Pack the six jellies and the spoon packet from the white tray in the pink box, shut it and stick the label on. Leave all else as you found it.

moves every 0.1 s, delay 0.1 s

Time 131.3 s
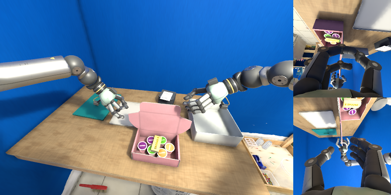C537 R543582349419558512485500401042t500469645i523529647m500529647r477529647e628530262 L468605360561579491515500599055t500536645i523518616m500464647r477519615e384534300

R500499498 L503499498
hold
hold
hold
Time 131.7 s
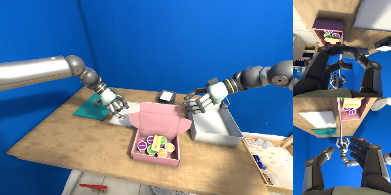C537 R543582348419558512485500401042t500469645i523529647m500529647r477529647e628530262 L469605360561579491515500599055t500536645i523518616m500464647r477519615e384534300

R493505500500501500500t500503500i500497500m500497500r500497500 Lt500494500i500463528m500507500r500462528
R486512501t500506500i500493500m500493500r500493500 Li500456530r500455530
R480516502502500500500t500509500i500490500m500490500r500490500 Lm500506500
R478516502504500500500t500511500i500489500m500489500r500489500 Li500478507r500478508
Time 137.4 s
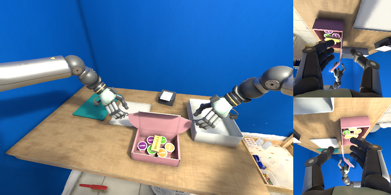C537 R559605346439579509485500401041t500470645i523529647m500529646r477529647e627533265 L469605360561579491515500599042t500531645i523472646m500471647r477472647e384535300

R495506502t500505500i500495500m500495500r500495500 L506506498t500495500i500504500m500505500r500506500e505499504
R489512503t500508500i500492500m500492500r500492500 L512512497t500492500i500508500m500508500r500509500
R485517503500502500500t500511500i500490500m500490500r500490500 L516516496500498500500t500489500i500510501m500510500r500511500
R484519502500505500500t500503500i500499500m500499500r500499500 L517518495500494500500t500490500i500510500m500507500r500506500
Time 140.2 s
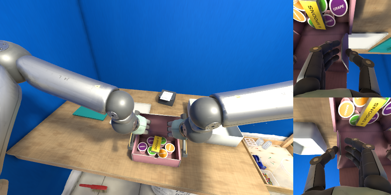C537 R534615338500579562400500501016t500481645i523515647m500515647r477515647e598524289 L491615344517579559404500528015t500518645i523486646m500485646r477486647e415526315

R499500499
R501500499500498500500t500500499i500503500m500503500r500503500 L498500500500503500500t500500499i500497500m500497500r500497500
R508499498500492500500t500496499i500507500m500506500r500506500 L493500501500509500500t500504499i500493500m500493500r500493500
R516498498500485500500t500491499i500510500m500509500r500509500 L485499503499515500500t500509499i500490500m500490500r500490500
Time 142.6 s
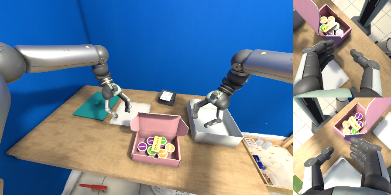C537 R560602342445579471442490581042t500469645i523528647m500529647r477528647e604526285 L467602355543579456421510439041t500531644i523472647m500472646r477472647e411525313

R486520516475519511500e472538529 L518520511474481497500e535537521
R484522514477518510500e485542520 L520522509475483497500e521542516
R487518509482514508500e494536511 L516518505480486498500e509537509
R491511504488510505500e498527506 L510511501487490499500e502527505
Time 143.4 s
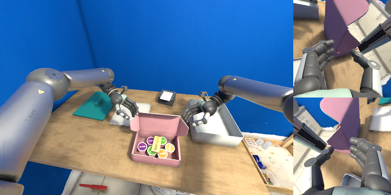C537 R552613350420548464474526593042t500469645i523528647m500529647r477528647e594547297 L477613361566548443448474418041t500531644i523472647m500472646r477472647e424545322

hold
hold
hold
R499498497 L500499497
hold
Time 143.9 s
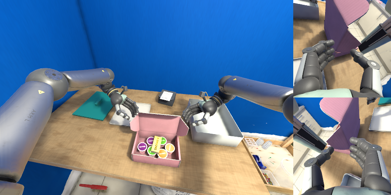C537 R552613350420548464474526593042t500469645i523528647m500529647r477528647e594547297 L477613361566548443448474418041t500531644i523472647m500472646r477472647e424546322

hold
hold
R492500495 L505500491500499500500
R484501493500499500500 L510501485
R480501491 L513500482500499500500
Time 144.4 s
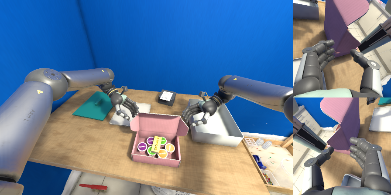C537 R551613350420548464474526593042t500469645i523528647m500529647r477528647e595547297 L478614360567548443449474418041t500531644i523472647m500472646r477472647e422546322

R479500490501499500500 L515500482e485509497
R480499491t500501501 L516500485e486509498
R480499492 L517499487e491510500
R485501491504500499500t500501500e515509492 L513500487505500499500t500500501e487515497
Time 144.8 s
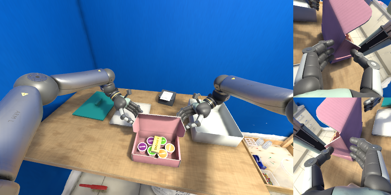C537 R542613347420548463472525593042t500469645i523528647m500529647r477528647e597549296 L484614354567548444449474418041t500531644i523472647m500472646r477472647e415549321

R490502487510500498500t500501500 L507502484510500498500
R495502482518500498500 L501503480517500498500t500499501
R496504478524500497500 L498505477523500497500
R497505478526501497500t500501500 L497506477526499496500
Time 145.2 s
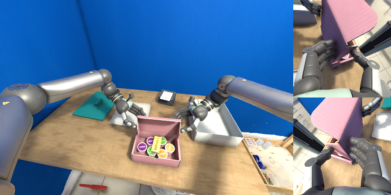C537 R538615342422555470472513595041t500469645i523528647m500529647r477528647e610555288 L487615348568555451449487415042t500531645i523472647m500472646r477471647e402556315

R497508478527501497500 L498509478526500496500t500499500
R498512480526501497500 L498512479526500496500
R498514482526500497500 L499515481526500497500
R497515483525500497500 L498516483525500497500
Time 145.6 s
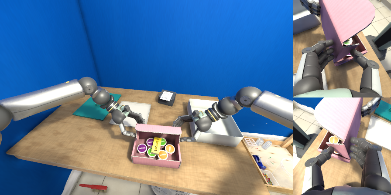C537 R537619334425565494472476593041t500469645i523529647m500529647r477528647e628562271 L486619340571566475450524417042t500531645i523470647m500471646r477471647e382562303

R497514485523500497500 L498515485523500497500i500502500e478503476
R498511489517501498500t500502499 L499512488517500498500t500499499e485503481
R499507493511501499500 L499509492511501498500i500503500e492504490
R500504496505500499500 L500506495505501499500
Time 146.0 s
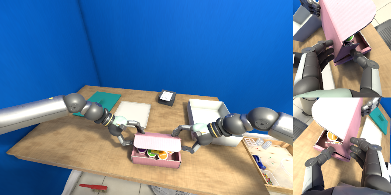C536 R536625329427567516471449581041t500470645i523529647m500529647r477528647e635566258 L486625335574567498452551429042t500530645i523469647m500471647r477471647e372565292

R500501499 Li500504500
Rt500501500
Li500505500
R501498499 Lm500501500
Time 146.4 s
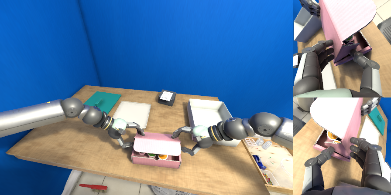C537 R536626328428567519470445578041t500470645i523529647m500529647r477528647e636567256 L486626334575566501452555432042t500530645i523470647m500471647r477471647e371565290

R507493497499499501500 Li500505499
R513486494497498501500 Lt500499500
R512478490489498501500 Li500505499
R509470487481498502500t500499500 Li500505499m500501500
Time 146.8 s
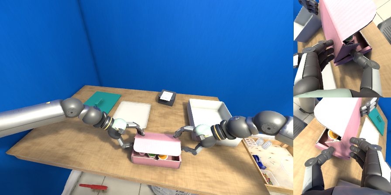C537 R539623327427566517470447579040t500470645i523529647m500529647r477528647e637565255 L486626334575566501452555432042t500531645i523470647m500471647r477471647e371565290

R503466486474499503500t500499500 Li500506499
R497466486472499503500
R482474490478499502500e485489527 Lm500501500
R466484494487500501500
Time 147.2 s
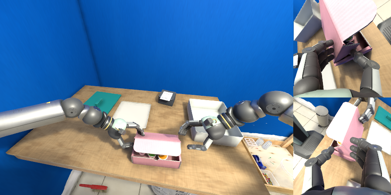C537 R540610322425565493470475592041t500470645i523529647m500529647r477528647e634560260 L486626334575566501452555432042t500531645i523471647m500471647r477471647e371565290

R454493498 Lt500498500
R449498501
R450500503 Li500506499
R454501502501500500500
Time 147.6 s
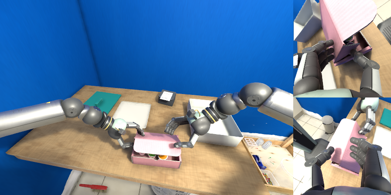C537 R523606321424564486470485594041t500470645i523529647m500529647r477528647e627560272 L486626334575566501452555432042t500531645i523471647m500471647r477471647e371565290

R468507498502500500500e485504517
R481511495504500500500 Lt500498500
R493511493509500500500
R498508493516500499500
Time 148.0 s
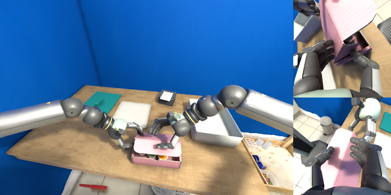C537 R508609321425565487469483594041t500470645i523529647m500529647r477528647e620563280 L486626334575566501452555432042t500531645i523471647m500471647r477471647e371565289

R501507494523501498500
R500508494528501497500 Li500506499m500501500
R501510496528500497500 Li500506499
R501510499526500497500 Lm500499500
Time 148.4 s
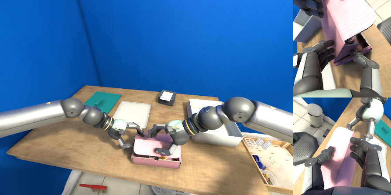C537 R507613319427567508469456584041t500470645i523529647m500529647r477528647e625565275 L486626334575566501452555432041t500530645i523472647m500472647r477471647e371565290

R501509502521500498500e506508490 Lm500499500
R501508503514500499500 L499498499
R501505503507501500500 L494492499498499500500i500504499
R501501501503501500500 L490486501496499501500
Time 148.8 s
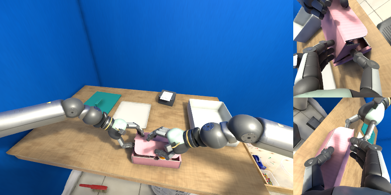C537 R507616320428564528467433567042t500469645i523529647m500529647r477528647e628568270 L486626334575567500452555432042t500530645i523473647m500471647r477471647e371565290

R500500500 L491486509499504504500i500501500
Rt500500501 L497492518504510507500t500500499i500497501
L505501527510517509500t500501500i500496501
L510508533514522510500
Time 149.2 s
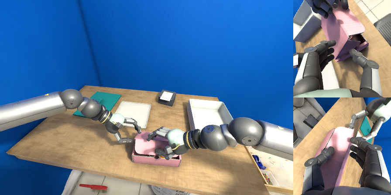C536 R508617320429563530467432565041t500470645i523529647m500529647r477528647e628569270 L482622338571570496445552435040t500529645i523475646m500471647r477471647e373562293

L512510535516523511500i500498500
R500500499 L513510534517523511500
L513510534517523511500i500499500e546482532
L513511532517522511500e545482527
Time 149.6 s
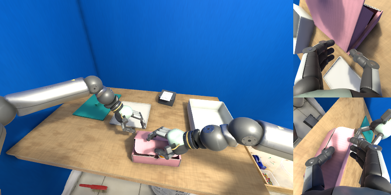C537 R507617320429563530467432565040t500471645i523529647m500529647r477528647e628569269 L486626353557582491420552470041t500530645i523472647m500471647r477471647e390558309

L515516526515519509500
Rt500498501 L517523516512516507500
Rt500497500 L519531503507509504500
L520532492503503502500
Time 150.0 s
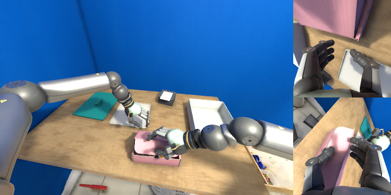C537 R507616320429563530467432565040t500471645i523529647m500529647r477528647e628569269 L492634364543590495410544506041t500530645i523472647m500471647r477471647e407553318

L514524487
L507511487
L502504491
Rt500498500
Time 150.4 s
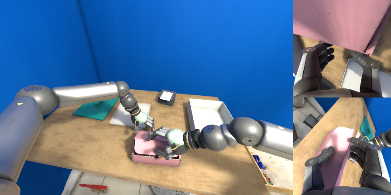C537 R507617320429563530467432565041t500469645i523529647m500529647r477528647e628569269 L499644361542591496410542509041t500530645i523472647m500471647r477471647e411558320

L500501496
hold
R500501501500500500500
R501505506498499500500t500500501
R501509511496499500500
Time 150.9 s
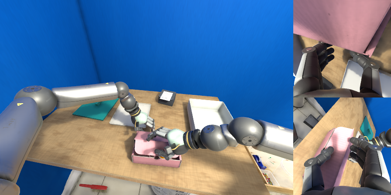C537 R507617320429563530467432566042t500468645i523529647m500529647r477528647e628569269 L499644360542591496410542508041t500530645i523471646m500471647r477471647e410559320

R501511513494500501500
R501512512492500501500t500501500
R501513510490500501500
R500514507491500501500
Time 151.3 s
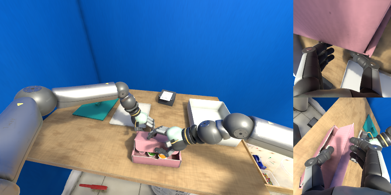C537 R508621324428565523467438571042t500469645i523529647m500529647r477528647e626570272 L499644360542591496410542508041t500530645i523471646m500471647r477471647e410559320

R500516500 Li500499500
R499516492501500500500t500501500
R499514487501500500500t500502500
R498510485497500500500t500503499e501502498
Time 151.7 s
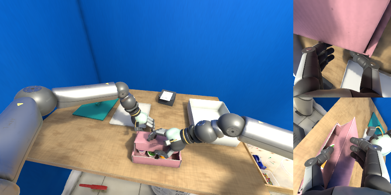C537 R508627324427566519468443576044t500468645i523529647m500529647r477531647e625573273 L499644360542591496410542508041t500530645i523471646m500471647r477471647e410559320

R498506486491500500500r500496499
R498503489486500501500i500499500r500497499
R498503491483499502500t500506499i500497500m500497500r500493499
R498504493482499502500i500497499m500497499r500490498 Li500501500
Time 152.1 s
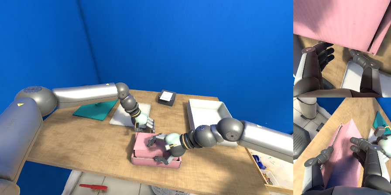C537 R507630320427567513469451581044t500468645i523529647m500530647r477537647e624574273 L499645360542591496410542509041t500530645i523471646m500471647r477471647e410559320

R498506494483499502500t500506499r500491499
R498508494484499501500r500492499
R499506494487499501500t500504499i500499500m500499500r500492499
R499504495490500501500t500501499i500501500
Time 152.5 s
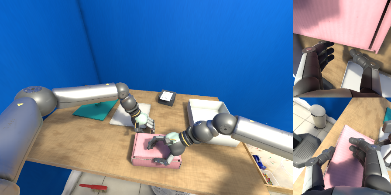C537 R507632318425566497470470590036t500473644i523526646m500527646r477537647e621575276 L499645360542591496410542509041t500530645i523472646m500471647r477471647e410559320

R499502497t500496501i500503501m500502501r500493500
Rt500495501r500492500
Rr500491500
Ri500501500m500501500r500491500
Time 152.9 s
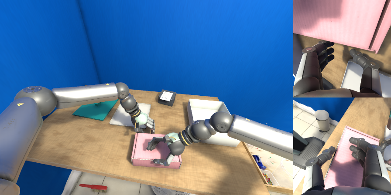C537 R507633317424565492470477593038t500472645i523528647m500528647r477534647e620575277 L499645360542591496410542509041t500530645i523472646m500471647r477471647e410559320

R500500498t500502500i500498500m500498500r500495500 L499499499t500498500i500501500m500502500r500502500
R500493498t500505500i500495500m500495500r500496500 L498496499t500495500i500505500m500505500r500505500
R501483498i500495500m500495500r500493499 L496492500t500491500i500508500m500508500r500509500
R508472498t500505500i500495500m500495500 L494487502t500489500i500510500m500510500r500511500
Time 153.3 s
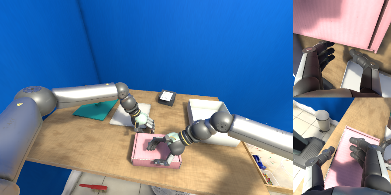C537 R507632317425565491470477593037t500472645i523526647m500526647r477529647e620575277 L499644360542591496410542509038t500528645i523473646m500473647r477473647e410559320

R516468501501501499500r500494500e510478494 L492483502t500498500i500501500m500501500r500501500
R521475515506506496500r500499500e510478493 L490479503t500491497i500504499m500505499r500505499
R521484530511513493500t500506498i500497499m500497499r500497499 L488476503t500498500i500502500m500503500r500503500
R520493539515517491500t500501500i500499500m500499500r500498500 L486475504t500496500i500504500m500505500r500505500
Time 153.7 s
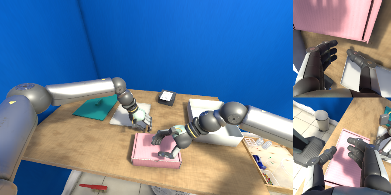C537 R513621320426567497473475593028t500476645i523522647m500522647r477523647e624567274 L495637361542591496410542509024t500521645i523480646m500479646r477480647e407555319

R519497543517518490500t500502500i500498500m500498500r500498500 L485475503i500504500m500504500
R517499544516518490500t500498501i500501500m500501500 L484476500500500504500t500495498i500502499m500503499r500503499e497481497
R516500545516518490500 L482479497501500509500t500488495i500506498m500506498r500507497
R514501545517519490500i500501500m500501500 L482483494501500513500t500500501i500501501m500501501r500500501
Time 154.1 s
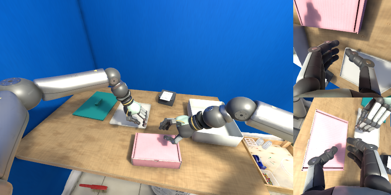C537 R522619339440574530492456590024t500478644i523520647m500520647r477521646e625564273 L489627362540592496409540509014t500516644i523484646m500484646r477485646e404549317

R511502546518519489500e485500518 L482485491501500516500t500499500i500500501m500501500r500501500e515474502
R508504547517519489500e479502523 L482487490502500517500t500505503m500498501r500497501e519468501
R505505548517519490500e474506526 L482488489502500517500e520467499
R501507548517519490500e469511528 L484490485502499517500e522470498
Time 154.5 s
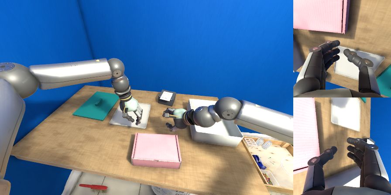C537 R527621361464569562506435576026t500477645i523521646m500521646r477521646e619565280 L481621360519598498402519510009t500513643i523485646m500486646r477487646e408537316

R499506548517519490500e463512529 L487490482502500515500e522472497
R498507548517519490500e458512529 L490492478501500510500e511474494
R497508548517519489500e453510529 L493494474t500501500e499478490
R496509548517519489500e446507529 L496497472e494487492
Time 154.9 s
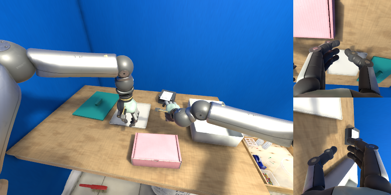C537 R528623383493554584514418555026t500477645i523521646m500521646r477521646e605569292 L474617352499600501400498510013t500516645i523485646m500485646r477485646e414524314

R495509548517518490500e439505527 L499499472e493496495
R496508546516517490500e434506523 L501500477
R497507543515516491500e430511517 L502499481
R498505533512512493500 L502499486
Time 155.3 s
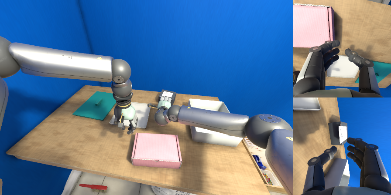C537 R528626404524532592511405530026t500477645i523521646m500521646r477521646e581571302 L474616341498600501400498510013t500516645i523485646m500485646r477485646e411521311

R499502521508508495500 L502499490
R500500509504504497500 L502499493
hold
R501499499501500500500
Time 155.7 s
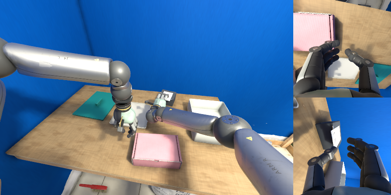C537 R528627415538518591506402517026t500477645i523521646m500521646r477521646e563575304 L474616337498600500400498510013t500516645i523485646m500485646r477485646e411520310

hold
R500500499
R500500498
hold
